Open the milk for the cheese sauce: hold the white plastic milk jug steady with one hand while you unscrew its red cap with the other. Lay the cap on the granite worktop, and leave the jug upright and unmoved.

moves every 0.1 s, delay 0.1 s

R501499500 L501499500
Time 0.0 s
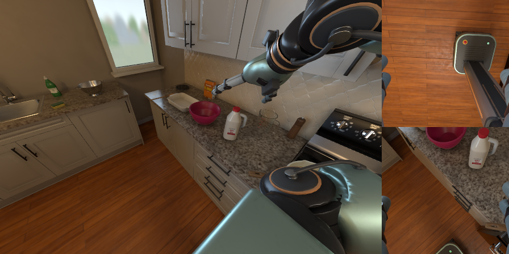C540 R537541334493573568600510499126t500425646i512574647m488574647e611515263 L395589229500600500579500561126t500575645i512426647m488426647e398515151

R501497500 L501497500
R501493500e500493499 L500493499e499495499
R501486499e501486501 L500486499e497490499
R500480499e500480500 L500480500e499481500
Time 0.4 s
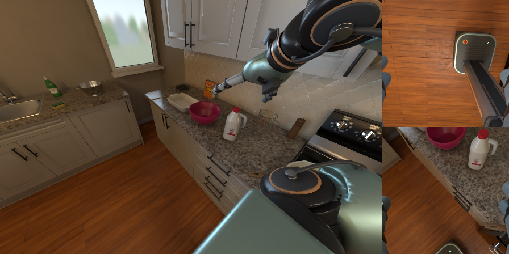C540 R537540334493573568600510499126t500425646i512574647m488574647e611515262 L395588229500600500579500561126t500575645i512426647m488426647e398515151

R500475499e497475493 L501475500e505473501
R501475499e497475493 L501474500e505473501
R501476499e498477496 L501476499e503476500
R501478500e499479499 L501478499e501479500
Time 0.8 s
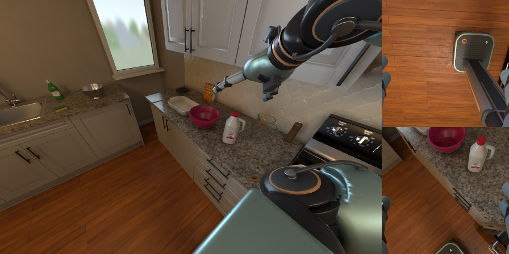C540 R537539334493573568600510499126t500425646i512574647m488574647e610513260 L395587229500600500579500561126t500575645i512426647m488426647e399513152

R500480500e501481501 L500480500e499481500
R500480500e501481502 L500480500e499481500
R500480500e501480501 L500480500e499480500
R501479499e500479500 L501479500e500479500
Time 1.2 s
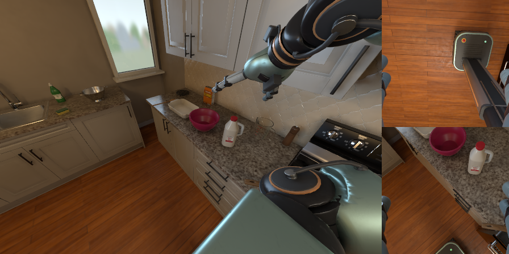C540 R537539334493573568600510499126t500425646i512574647m488574647e610513260 L395587229500600500579500562126t500575645i512426647m488426647e399513151

R501478499e500479500 L501478500e500479500
R501479499e500479500 L501478499e500479500
R501479500e500479501 L501479499e499480500
R500481500e502481504 L500481500e497482500
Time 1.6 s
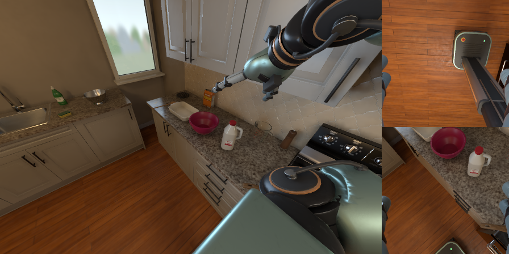C540 R537539334493573568600510499126t500425646i512574647m488574647e610513260 L395587229500600500579500562126t500575645i512426647m488426647e399513152

R500486500e505486510 L500486500e493488500
Re504493508 Le495494500
R501498500 L501498500
hold
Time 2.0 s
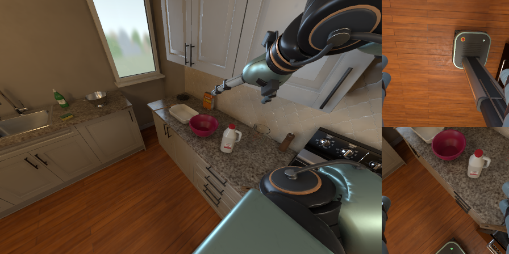C540 R537541334493573568600510499126t500425646i512574647m488574647e612515263 L395589229500600500579500561126t500575645i512426647m488426647e397515151

R501498499
hold
Lt500498500i500502500m500502500
R499499499497499502500 L497501504502500498500t500490500i500510500m500510500
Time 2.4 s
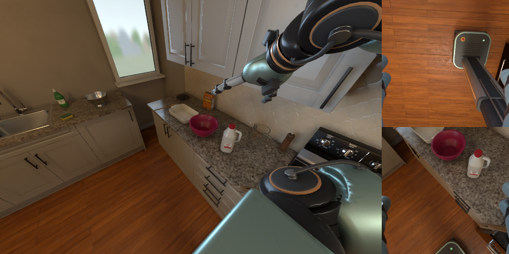C540 R537540334493573568600510499126t500425646i512574647m488574647e611515263 L395588229500600500579500561126t500575646i512426647m488426647e398515152

R495499500493497506500 L493504512504499496500t500488500i500512500m500512500
R491499501488495510500 L487508520508499493500t500489500i500511500m500511500
R489499502484494512500 L482511527511498490500t500492500i500511500m500511500
R486499503479492513500 L476515533515497488500t500494500i500511500m500511500
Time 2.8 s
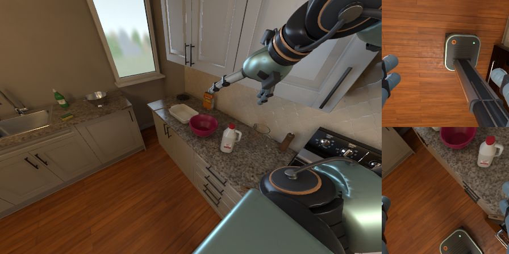C540 R534540334482580557598520503126t500425646i512574647m488574647e614519273 L391591236508599509578488562107t500562646i512439647m488439647e393519153

R484499503475491514500 L471519537519495486500t500494500i500511500m500511500
R484500503474490514500 L469522537523493486500t500494500i500511500m500511500
R486502502474490513500 L468522535524491487500t500493500i500504500m500504500
R488503501475490511500 L471520530524490488500t500493500i500504500m500504500
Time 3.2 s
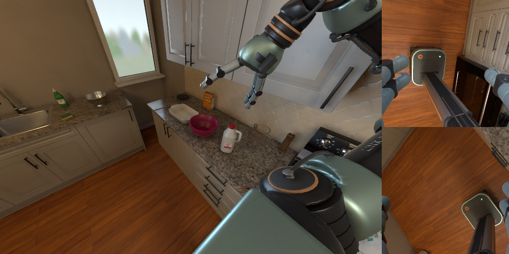C540 R526541334456588516589544504126t500425646i512574647m488574647e613535302 L378601254528586542564450559085t500554646i512453647m488453647e383542153

R492503502479492509500 L475517524521490491500t500492500i500503500m500504500e496551494
R494503502481493507500e488523527 L480516520520491493500t500499500i500504500e499535497
R495504501482493507500e487524527 L482515516518490493500t500502500i500501500m500501500e500513499
R495505503483494507500e487524524 L483514514518489494500t500498500i500501500m500501500e501516498
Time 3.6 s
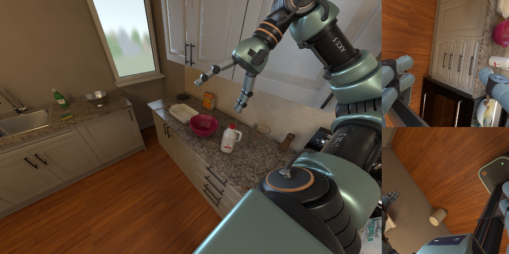C540 R522542335445582484583556499126t500425646i512574647m488574647e608546316 L368608264531565569548427548077t500550646i512455647m488456647e382557152

R495506504483494506500e490518516 L482514513517488495500t500496500e506544495
R495506504482494506500e489518515 L483513513518488494500t500489499i500508499m500508499
R494507503480493507500e486525517 L484514513519486494500t500498500i500501500m500501500
R494508503479493508500e484530518 L483516512519484494500t500500499m500499500
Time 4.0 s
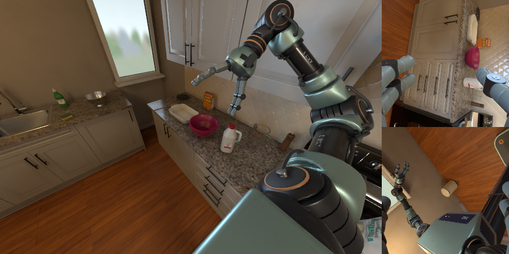C540 R519545337440568458577563490126t500425646i512574647m488574647e602555323 L360614270521542588533412534066t500543646i512459646m488460646e387578150

R495510505476493508500e483532515 L482516513520481494500t500502500
R495513507473492510500 L480518514522477493500
R496515509471492511500 L480518514521474492500
R497516509471492511500 L481517514520473492500
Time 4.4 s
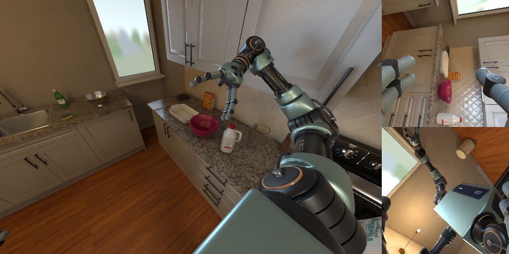C540 R516549339439536430570566473126t500425646i512574647m488574647e596570328 L351621277493512599515402512072t500545646i512457647m488456647e399604153

R498515508473493510500 L483513513517474492500
R499514506477495509500 L486509511513476492500
R500513505479496508500 L487507510511477492500
R501514506477496509500 L489509514509475489500
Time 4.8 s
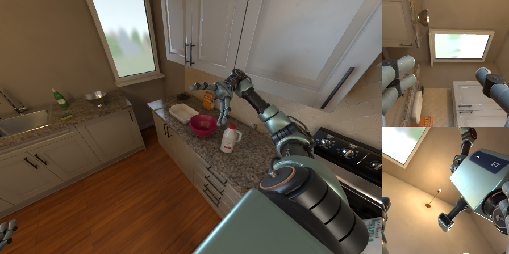C540 R515555342442499418564562454126t500425646i512574647m488574647e590584328 L343626282458494591502400494072t500545646i512457647m488456647e414623164

R501517507474495511500 L489511520507473485500
R502519508475495511500 L492510522504476484500
R503517507478496510500 L496510523500482484500
R503514505481497509500 L499510522497487484500
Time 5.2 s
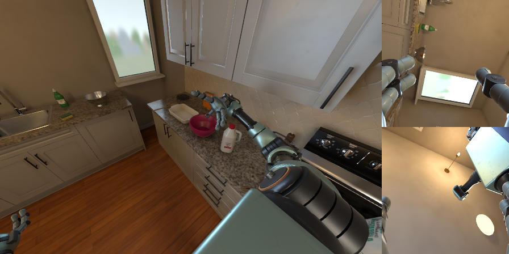C540 R516562346451461422558552437126t500425646i512574647m488574647e583599323 L338631291430502571483403486072t500545646i512457647m488456647e427634186

R503515504479497511500 L501509524495489482500
R505520505474496513500 L502508529494489478500
R507523507472496514500 L506506533491492476500
R508526509471496515500 L510505535488495475500
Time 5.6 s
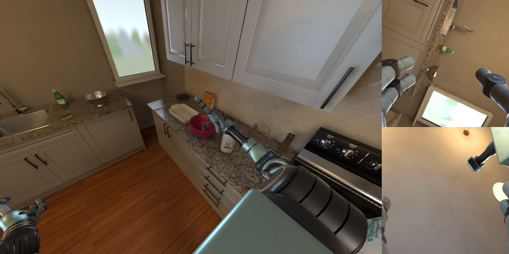C540 R519570350465427441553537424126t500425646i512574647m488574647e578613316 L340635304425531558456411491072t500545646i512457647m488456647e431635209

R509526509472496516500 L515502533487498475500
R511527508473497517500 L520500532486500475500
R512527508473497517500 L527497530484502475500
R512528508473497517500 L534494529482504474500
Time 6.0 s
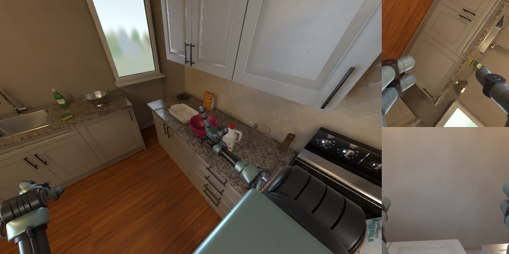C540 R524581356489404475551516415126t500425646i512574647m488574647e571625302 L349637318443567547427432507072t500545646i512457647m488456647e428625231

R513530509473496518500 L542491528481505473500
R514532511473496518500 L549489527480506474500
R514532512474496518500 L552488522480506477500
R515535512474496520500 L555485519480507479500
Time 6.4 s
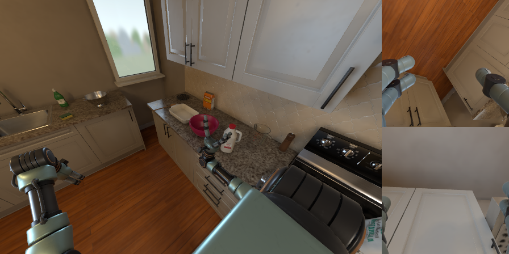C540 R531595362516402515554496416126t500425646i512574647m488574647e564633288 L370634330475593527410468529072t500545646i512457647m488456647e425608252

R516537512475495521500 L552485513482506483500
R516538512476495522500 L546486508484506487500
R517538513477495522500 L537488505488505490500
R517540515477494523500 L528490503491504493500
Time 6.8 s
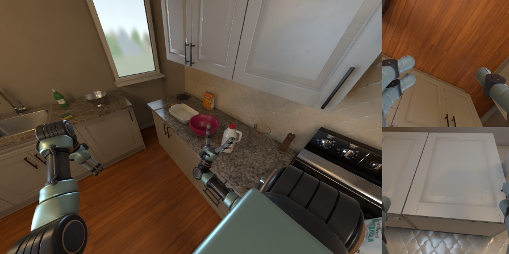C540 R538613369542424549563486424126t500425646i512574647m488574647e559636277 L390628334497600505409495541072t500545646i512457647m488456647e426592263

R517542517478493523500 L516494500495502496500
R517544518478493524500 L506497499
R517543520479493524500
R516542521480493524500
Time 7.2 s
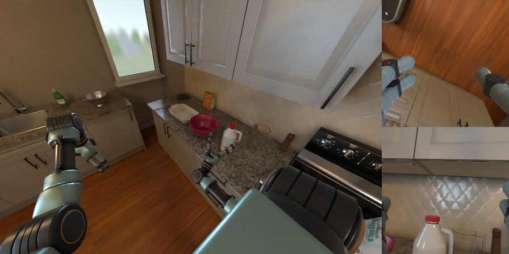C540 R545630377555456571574487434126t500425646i512574647m488574647e559637273 L394627335500600500410500543072t500545646i512457647m488456647e426589264

R515537521483493522500 L500499498
R514531520486493520500
R512523516489494515500
R509515511492496510500
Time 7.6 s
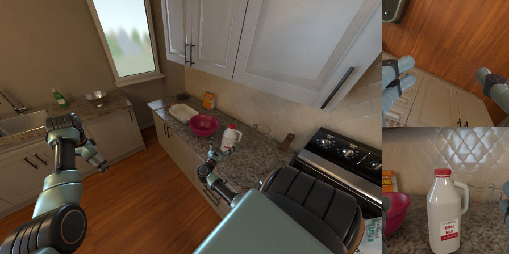C540 R552647387555493583584498445126t500425646i512574647m488574647e567634276 L394627335500600500410500543072t500545646i512457647m488456647e426589264

R505507506495498506500
R501501501
hold
hold
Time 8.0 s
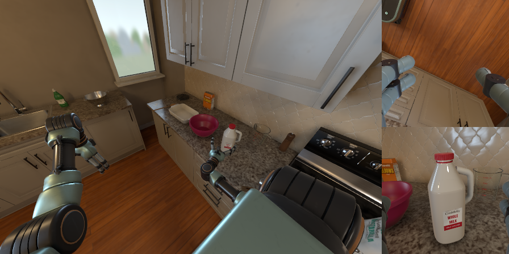C540 R553650389553500585585500447126t500425646i512574647m488574647e570633278 L394627335500600500410500543072t500545646i512457647m488456647e426589264

hold
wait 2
R501498498 L501498497
hold
R500498498
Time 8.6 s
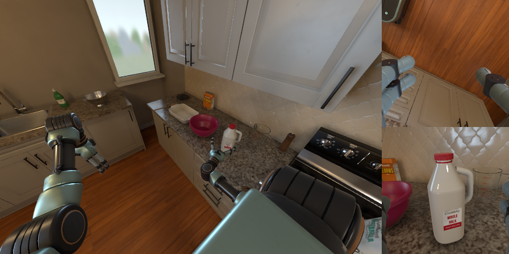C540 R553650389553500585585500447126t500425646i512574647m488574647e570633278 L394627335500600500410500543072t500545646i512457647m488456647e427589264

hold
hold
R503503503t500505500i500495500m500495500
R506509509
R510515517
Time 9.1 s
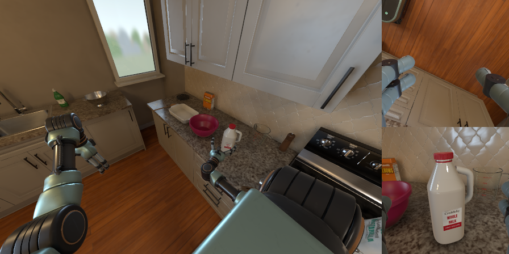C540 R555652391553500584584500447124t500429646i512570647m488570647e570633279 L394627335500600500410500543072t500545646i512457647m488456647e427589264

R514519523t500504500i500496500m500496500
R518520529t500503501i500497501m500497501
R520520533t500515504i500488503m500488503
R522517535t500502500i500498500m500498500
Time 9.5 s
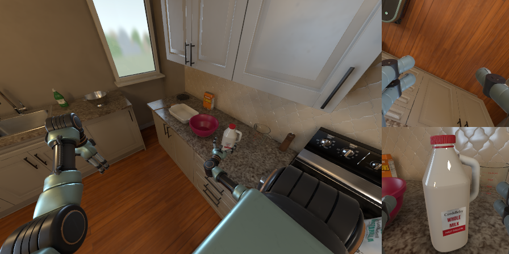C540 R562661404554499584584500446113t500434647i512565648m488565648e567631289 L394627335500600500410500543072t500545646i512457647m488456647e427589264

R522513534t500512502i500491501m500491501
R519507530t500494497i500505498m500505498
R516503524t500494498
R512501518
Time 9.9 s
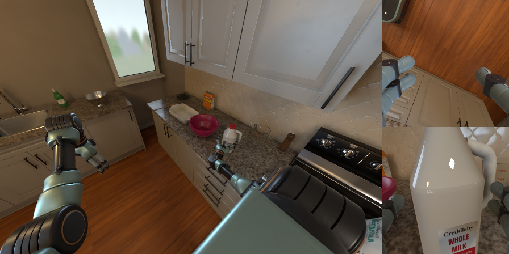C540 R571665417554499584584500446109t500437647i512563648m488563648e563628301 L394627334500600500410500543072t500545646i512457647m488456647e427589264

R509499513
R505499506
hold
hold
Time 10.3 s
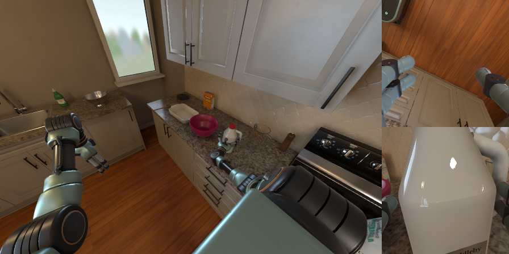C540 R573666421553500585585500447116t500433646i512566647m488566647e562627305 L394627334500600500410500543072t500545646i512457647m488456647e427589264

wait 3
R500498499t500506500i500496500m500496500
R501498500
Ri500496500m500496500
Rt500502500i500496500m500496500
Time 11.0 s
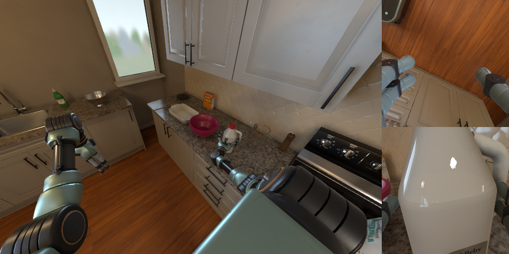C540 R574666422554500584584500446107t500438646i512562647m488562647e561626305 L394627334500600500410500543072t500545646i512457647m488456647e427589264

Rt500501500i500496500m500496500
Rt500502500i500496500m500496500
Rt500503500i500496500m500496500
Rt500503500i500496500m500496500
Rt500503500i500496500m500496500
Rt500503500i500496500m500496500
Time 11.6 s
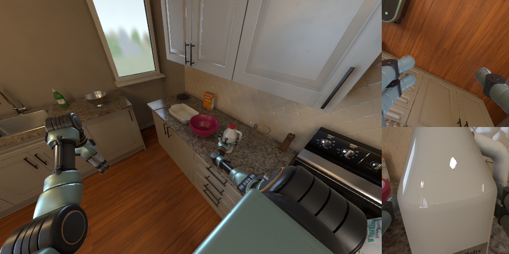C540 R574666422554500584584500446095t500443646i512555647m488555647e561626305 L394627334500600500410500543072t500545646i512457647m488456647e427589264

Rt500503500i500495500m500495500
Rt500503500
Rt500505500i500496500
R499497498t500520500i500485500m500485500
R499491498t500534497i500474499m500474499
R500484498t500538495i500470498m500470498
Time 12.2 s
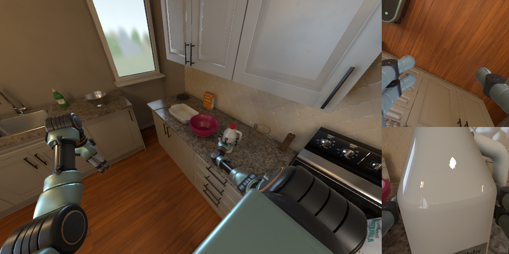C540 R574665421553501585585500447088t500446646i512552647m488552647e562626304 L394627334500600500410500543072t500545646i512457647m488456647e426589264

R500473499t500539494i500468497m500468497
R499465499501498499500t500540493i500468496m500468496
R493470495501493499500
R485473494502488500500i500470496m500470496
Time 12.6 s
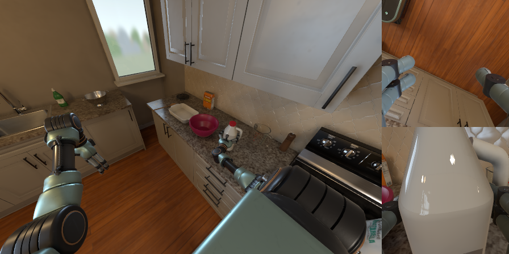C540 R572656421550500587587499450084t500448646i512549647m488549647e571625300 L394627334500600500410500543072t500545646i512457647m488456647e426589263

R472477492501484500500
R461480491501483500500
R455484490501483500500
R451485489500483500500
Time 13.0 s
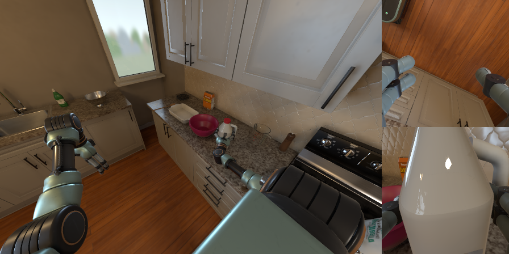C540 R557649419528500596596500472084t500448646i512549647m488549647e577625295 L394627334500600500410500543072t500545646i512457647m488456647e426589263

R450486488500484500500
R451486487501484500500
R452487486501484500500
R452487486501485501500
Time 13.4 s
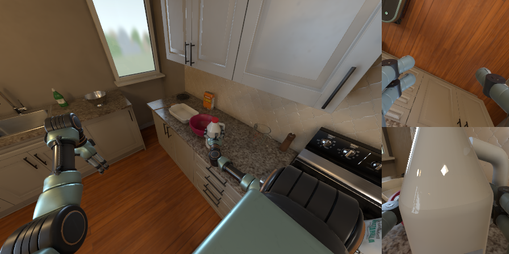C540 R536646414504501600600500496084t500448646i512549647m488549647e577627291 L394627334500600500410500543072t500545646i512457647m488456647e427589263

R452488486500485500500
R450489485500484500500
R452490485501485500500
R452491484501485500500
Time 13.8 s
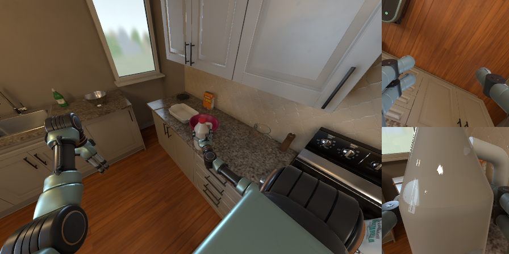C540 R515643409483501599599500517084t500448646i512549647m488549647e572630288 L394627334500600500410500543072t500545646i512457647m488456647e427589263

R451492483500484500500
R453494482500484501500
R453495481500484501500
R452497480500484500500
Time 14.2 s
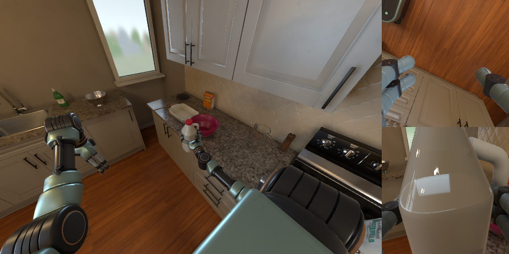C540 R494642403461501592592500539084t500448646i512549647m488549647e565633285 L394627334500600500410500543072t500545646i512457647m488456647e427589263

R453497480501484500500
R453499479500484501500
R454501479500484501500
R455502478500484501500
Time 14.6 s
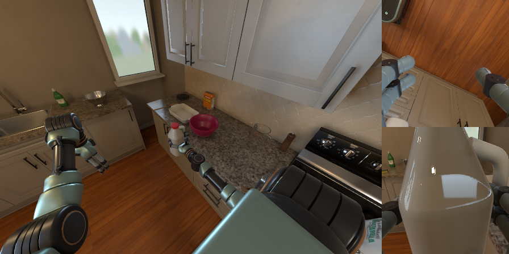C540 R473643395441500581581500559084t500448646i512549647m488549647e555635283 L395627334500600500410500543072t500545646i512457647m488456647e427589263

R457504477500485500500
R457506476500484500500
R458508476500484500500
R459507476500485500500
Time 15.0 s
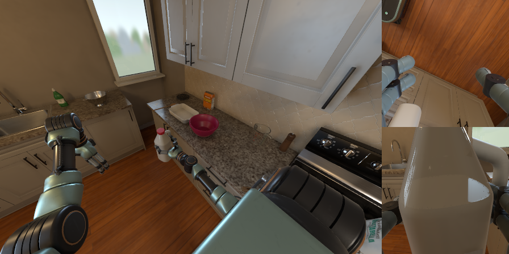C540 R454647386424500565565500576084t500448646i512549647m488549647e546636283 L395627334500600500410500543072t500545646i512457647m488456647e427589263

R460508474500485501500
R461509473500485501500
R462509472500486500500
R462508471500485500500
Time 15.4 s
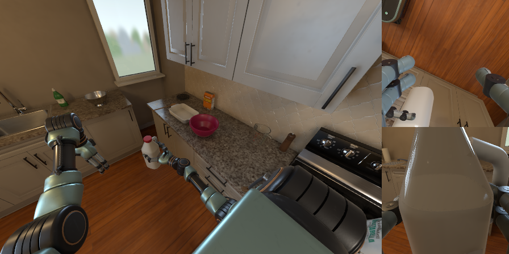C540 R437653375412500548548500588084t500448646i512549647m488549647e535636284 L395627334500600500410500543072t500545646i512457647m488456647e427589263

R462509469500485501500
R464509470500486501500
R464508467500485500500
R466507467500485500500
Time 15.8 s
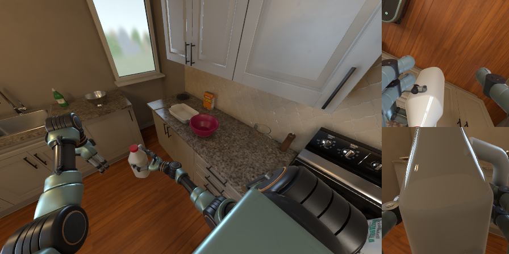C540 R421658363404500528528500596084t500448646i512549647m488549647e525633287 L395627334500600500410500543072t500545646i512457647m488456647e428589263

R467506465500485500500
R469505464500486500500
R471503463500486500500
R474501464500486500500
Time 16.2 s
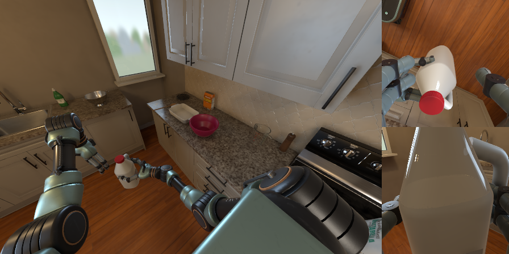C540 R407662348400500507507500600084t500448646i512549647m488549647e515629290 L395627334500600500410500543072t500545646i512457647m488456647e428589263

R478499468500488500500
R483497473500491500500
R488496479500493500500
R492495484500494500500
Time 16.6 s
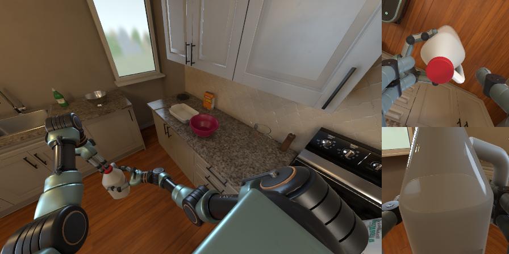C540 R398663336400500492492501600084t500448646i512549647m488549647e508625292 L395627334500600500410500543072t500545646i512457647m488456647e428590264

R497495490
hold
hold
hold
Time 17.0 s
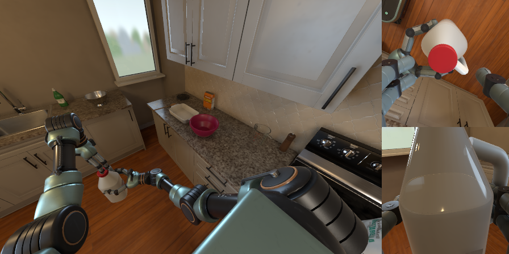C540 R397663334401500490490501599084t500448646i512549647m488549647e507624292 L395627334500600500410500543072t500545646i512457647m488456647e428590264

hold
hold
R502495498
hold
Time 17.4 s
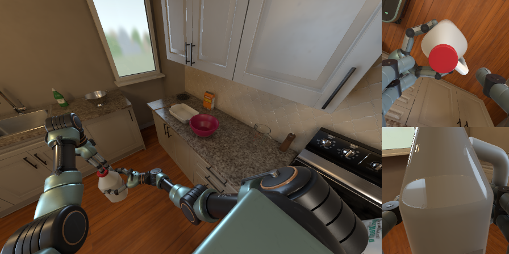C540 R397663334401500490490501599084t500448646i512549647m488549647e507624292 L395627334500600500410500543072t500545646i512457647m488456647e428589264

R502495498
hold
hold
L502503497t500496500i500504500m500504500
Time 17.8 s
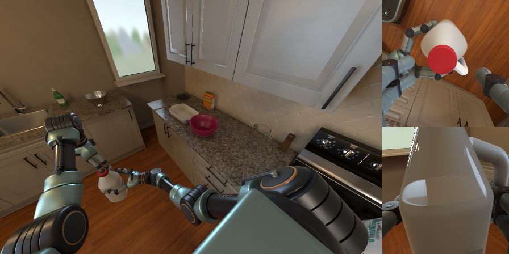C540 R397663334401500490490501599084t500448646i512549647m488549647e507624292 L395627334500600500410500543072t500545646i512457647m488456647e428589264

L503509498t500495500i500505500m500505500
L503515498t500495500
L503517498t500495500i500505500m500505500
L502515498t500495500i500505500m500505500
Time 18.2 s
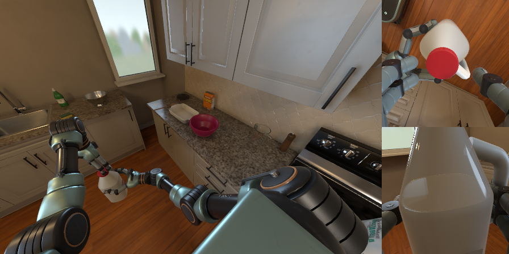C540 R397663334401500490490501599084t500448646i512549647m488549647e507624292 L395633334500600500410500543062t500540646i512461647m488461647e429592263

L502511497t500495500i500505500m500505500
L502505497t500495500i500505500m500505500
Lt500495500i500505500m500505500
Lt500495500i500505500m500505500
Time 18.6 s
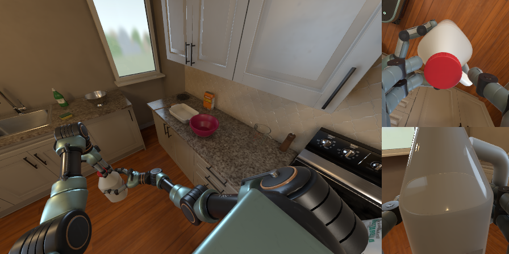C540 R397663334401500490490501599084t500448646i512549647m488549647e507624292 L396637334500600500410500543052t500535646i512466647m488466647e429593262

Lt500495500i500506500m500505500
Lt500495500i500506500m500505500
Lt500495500i500506500m500505500
Lt500495500i500500499m500505500
